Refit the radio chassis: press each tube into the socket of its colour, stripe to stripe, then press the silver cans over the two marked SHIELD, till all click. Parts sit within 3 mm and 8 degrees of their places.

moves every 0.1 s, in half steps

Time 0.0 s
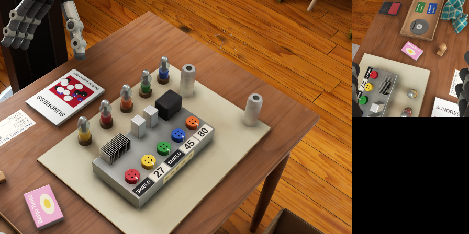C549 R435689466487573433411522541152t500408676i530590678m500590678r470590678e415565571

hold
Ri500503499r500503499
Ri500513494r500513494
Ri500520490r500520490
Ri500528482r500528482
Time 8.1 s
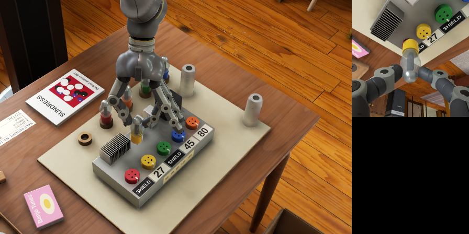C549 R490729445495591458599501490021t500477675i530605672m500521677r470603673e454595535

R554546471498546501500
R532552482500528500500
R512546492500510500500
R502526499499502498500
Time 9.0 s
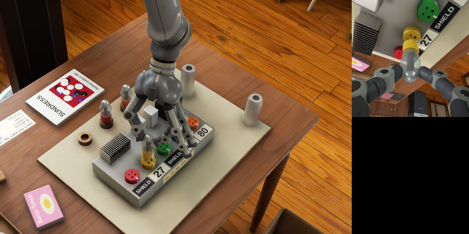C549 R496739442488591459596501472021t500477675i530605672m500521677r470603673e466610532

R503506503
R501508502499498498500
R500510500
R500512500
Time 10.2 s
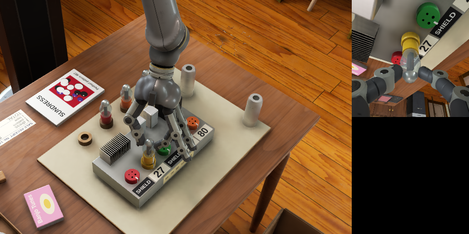C549 R496744442489590458596499473021t500477675i530605672m500521677r470603673e468613532

R498528501
R498534501
R501534502
R501532502
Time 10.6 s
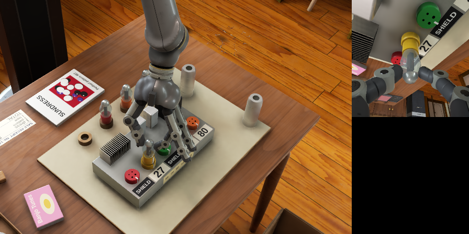C549 R496745442489590457596499473021t500477674i530605672m500521677r470603673e469614532

R501518502
R498504501
R498500501
R500496500
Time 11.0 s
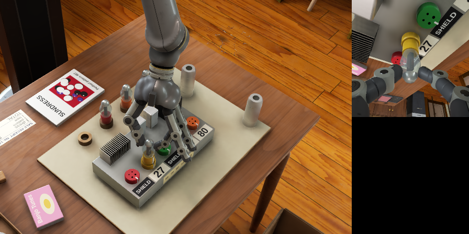C549 R496745442489590458596499473021t500476675i530605672m500521677r470603673e468613532

hold
hold
R501498502t500514495i500501499m500478491r500503498
Rt500501500i500501500m500499500r500501500
Rt500499500m500501500
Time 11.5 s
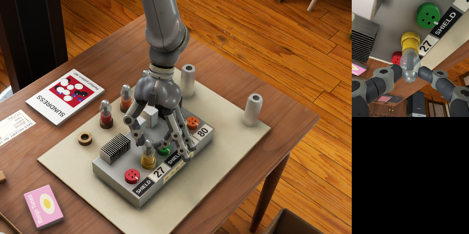C549 R496744442489590458596499473024t500475675i530604673m500522677r470603674e468613532

R500496503t500498500i500502499m500502500
R502482509t500497499m500503499
R502464517501498502500t500494500i500506496m500506500r500506496
R500450530505486503500i500511492m500506500r500513491
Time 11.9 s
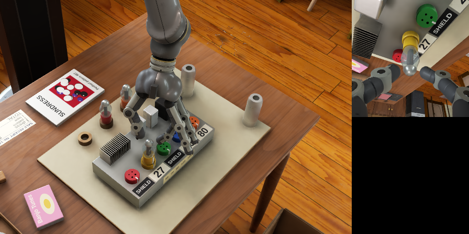C549 R497739445490590459597500476032t500471675i530608670m500526677r470606672e467609534

R493446541511472506500i500509493m500505501r500516488
R481458546515458508500i500510493r500512491
R474476549519446507500t500498501i500510492r500510492
R470488550519440507500r500506495
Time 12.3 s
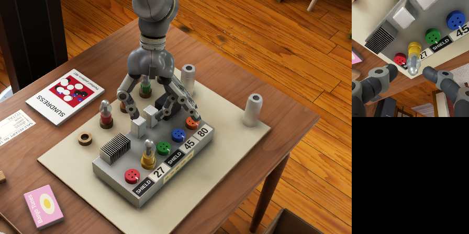C549 R493731456498594467599506511038t500468676i530621660m500530678r470622660e454596534

R468494549518436505500i500506495m500501500r500504496
R471496549517436504500r500502498
R471498549516436500500
R471500549514434498500
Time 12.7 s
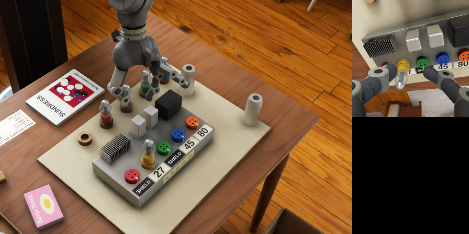C549 R487730467509597480581504558040t500467676i530624657m500530678r470624657e436590529

R468500549511434498500
R470502550510434494500
R470504550509434492500
R470504548508436491500
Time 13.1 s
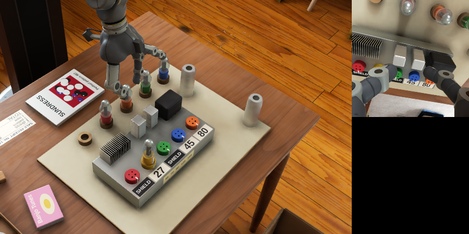C549 R481730479520598493542498591040t500467676i530624657m500531678r470624657e417588523

R471508549505436488500
R471512549504436486500
R470516548502436485500
R472524544500436482500
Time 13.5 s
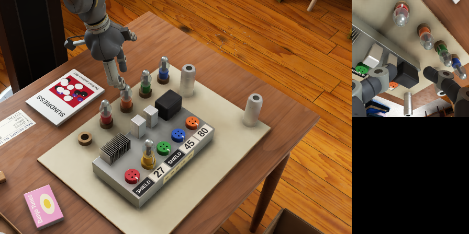C549 R474733490530595507493495600040t500467676i530625657m500531678r470624657e396594517

R476536540498440480500
R482548537500450482500
R491556532500462484500e442580458
R501552523498480491500e472562468
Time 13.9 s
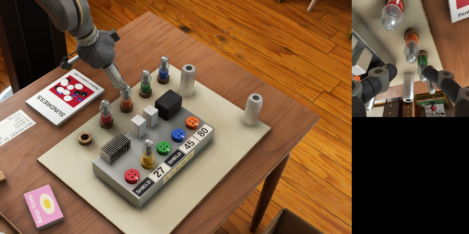C549 R472744498538591517459500591040t500467676i530625657m500531678r470624657e380609508

R508540512499494496500e503534479
R508520506500498500500e511514488
Re506502498
hold
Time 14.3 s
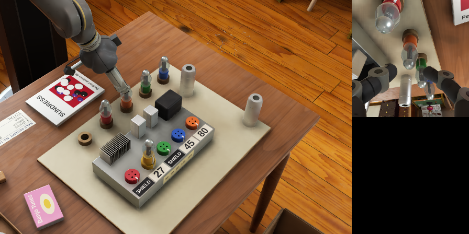C549 R473748499538591518458500591040t500467676i530625657m500531678r470624657e380614505

hold
R506514500
R511528504
R512534505
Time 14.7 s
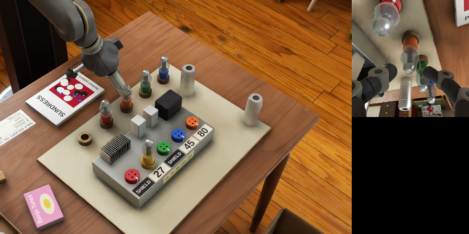C549 R474752499538591518458500591040t500467676i530625657m500531678r470624657e382616504

R514534507t500505500m500496500
R511526506t500512500m500488500
R508516503t500512500
R503508500t500505500m500496500
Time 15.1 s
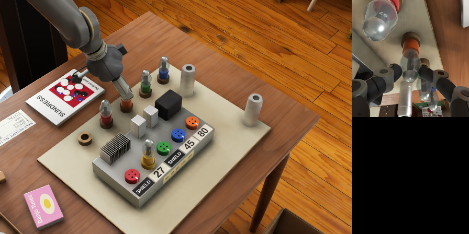C549 R476757500538591518458500591025t500475676i530625657m500523678r470624657e387619501

Rt500508497i500499501m500489496r500498502
Rt500518492i500495504m500472487r500493506
Rt500528487i500492507m500458478
R498498501t500527487i500492507m500459478r500492506
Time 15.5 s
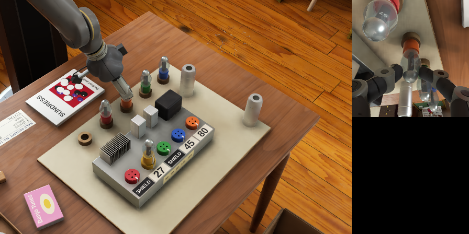C549 R476757500538591518458500591022t500477675i530619662m500522677r470619662e387619501

R500482500t500527488i500492506m500458478r500492506
R503460500500504500500i500492506r500492506
R512444495500516500500i500492505r500492505
R522438491500530500500i500492505r500492505
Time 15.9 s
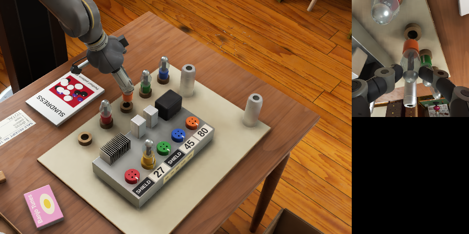C549 R478747499539591514466500594021t500477675i530609669m500522677r470609669e386613504

R530442489500548500500r500492505
R532448491500560500500i500493504r500492505
R532456491500560500500i500493504r500492504
R530462489500558500500
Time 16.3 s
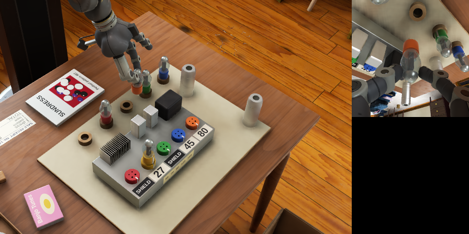C549 R485736497541591496510500600021t500477675i530602674m500522677r470600674e401594516

R528468489500552500500
R525476492500544500500i500497501r500496502
R523480493498538501500
R523482490498536501500
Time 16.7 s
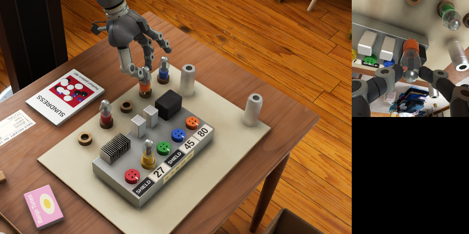C549 R491731494538591483542500591021t500477675i530598675m500522677r470595676e420583530

R525484492500534500500i500497501
R522488491500532500500
R520488490498532501500
R525488492498532501500
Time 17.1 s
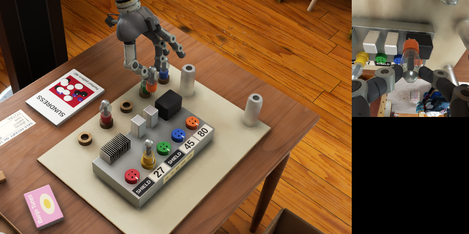C549 R496728492532591474564500577021t500477675i530595676m500522677r470595677e434580541

R525490492498532501500
R523494490498530501500
R525496489498530501500
R526496490500532500500
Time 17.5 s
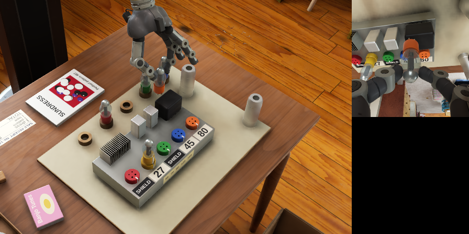C549 R501727489525591466581500559021t500477675i530595676m500522677r470595677e448581553

R529496491500536500500e559516549
R533498487500542503500e567524553
R539500484500548503500e573534553
R545502482498554501500e579546553
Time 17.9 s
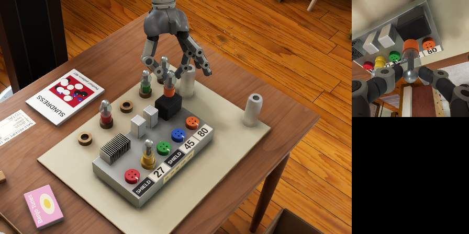C549 R509727486512591461596500528021t500477675i530595676m500522677r470595677e461586563

R551504476498562501500
R555508475498568501500
R557516474498568501500
R553528475500558500500
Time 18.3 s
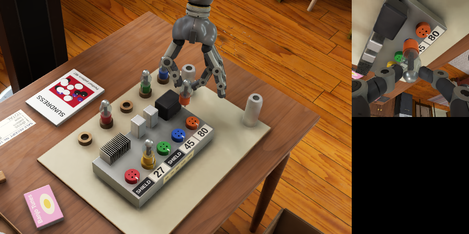C549 R521729480490591460597501478021t500477675i530595676m500522677r470595677e480602571

R547542478500548500500
R531548484500532500500
R516546494499514498500
R503528497
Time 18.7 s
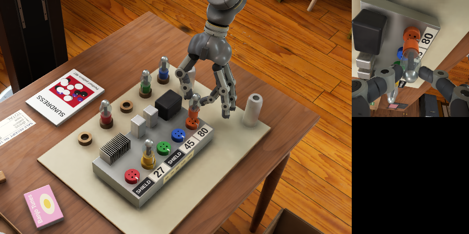C549 R526739478482591463591501458021t500477675i530595676m500522677r470595677e489619568

R499510498
hold
hold
hold
R498502501
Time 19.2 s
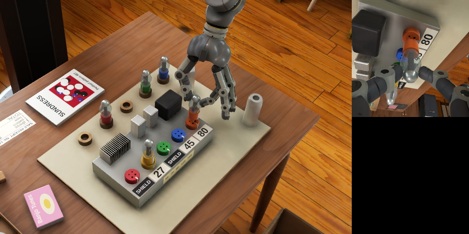C549 R526739477483591462591500458021t500477675i530595676m500522677r470595677e490619568

R498506501
R498510501497500500500
R500510500
R500510500
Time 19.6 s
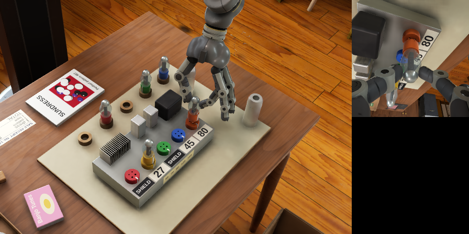C549 R526741478483591461591499458021t500477675i530595676m500522677r470595677e490621568

R499510498
R499510498
R500510500
R500508500
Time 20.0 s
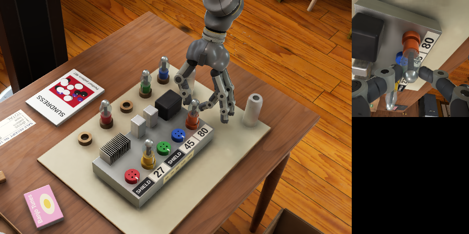C549 R526744477483591461591499458021t500477675i530595676m500522677r470595677e491622568

hold
hold
R500502500
R500512500
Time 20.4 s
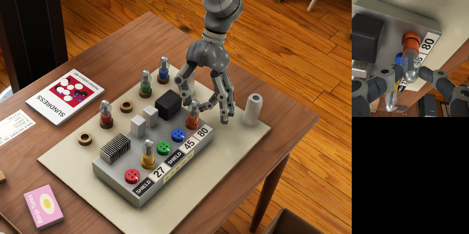C549 R526744477483590461591499458021t500477675i530595676m500522677r470595677e491623568

R498522501
R500530503
R500536500
hold
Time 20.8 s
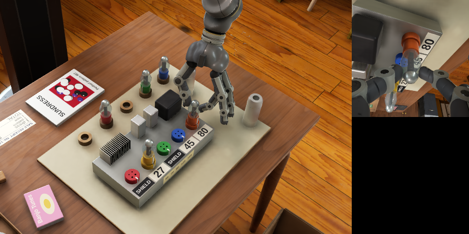C549 R526745477483590460591499458021t500477675i530595676m500522677r470595677e492624568

R500532500
R500520500
R498506501
R498500501
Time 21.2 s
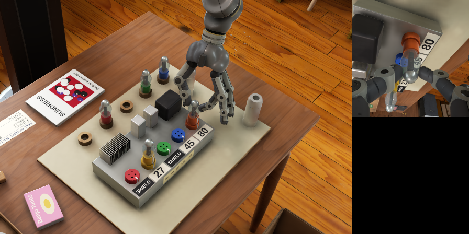C549 R526745477483590461591499458021t500477675i530595676m500522677r470595677e491623568

R500498500
R500496500
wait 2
R498498501t500515495m500478492
R498500501t500500499m500499500
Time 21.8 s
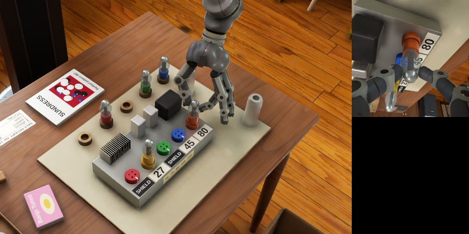C549 R526744477483591461591499458022t500476675i530595676m500522677r470595677e491622568

Rt500498500m500501500
R500496503t500497500m500502500
R502480509t500497500m500503500
R505464517501500502500t500494500i500508496m500505500r500509496
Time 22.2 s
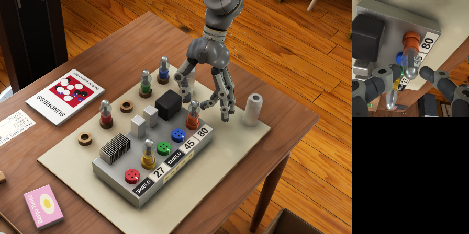C549 R527741479483591461591499458028t500473675i530595676m500525678r470595677e491621569

R500452537506494500500t500494500i500518490m500505500r500517491
R492450555511488501500i500520488m500504500r500518489
R476458572518478503500i500519488r500515490e462428520
R462472584522470504500i500513490r500513491e451424511
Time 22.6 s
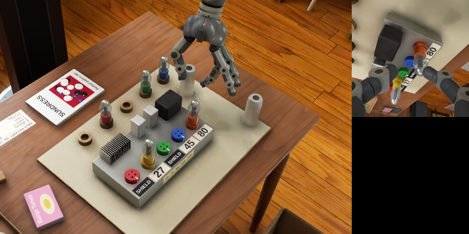C549 R523732492487594469596504471038t500468675i530617663m500530678r470614665e484608573

R457484588525468502500i500509493m500501500r500511491e444426496
R457492588527466500500r500508494
R457502588526466499500i500503497r500504496
R457514588526466499500i500501499r500505496
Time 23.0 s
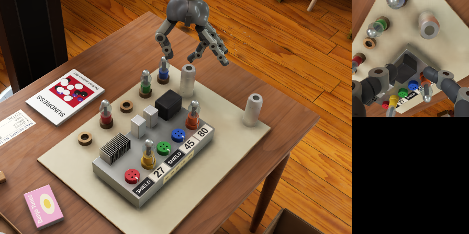C549 R514731513494598484600506499039t500468675i530624658m500530678r470623658e471592572

R459528587524464497500r500502498
R461540580523466496500
R466548570520474496500
R472552556514482495500r500503497
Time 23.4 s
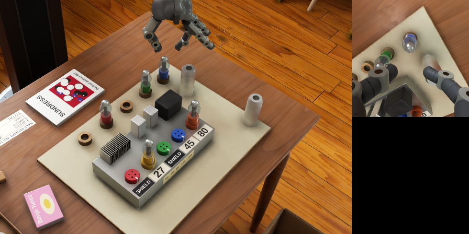C549 R507740530499600498597501522039t500468675i530625657m500531678r470621660e465588565

R485550532507490496500
R495542512
R497524503
hold
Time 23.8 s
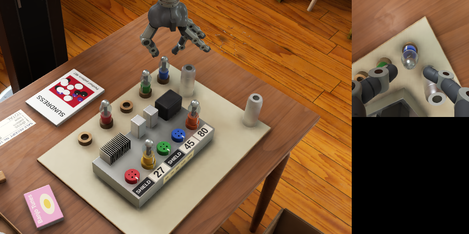C549 R505747533500600500597500525039t500468675i530625657m500531678r470622659e467591561

hold
R500500500
R502502499
R500514500
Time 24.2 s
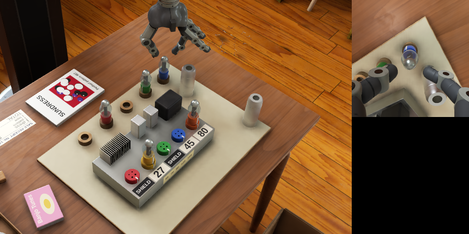C549 R505748533500600500597500525039t500468675i530625657m500531678r470622659e467591561

R500526500
R502534499
R500534500t500503500m500496500r500503497
R500526500t500511500m500488500
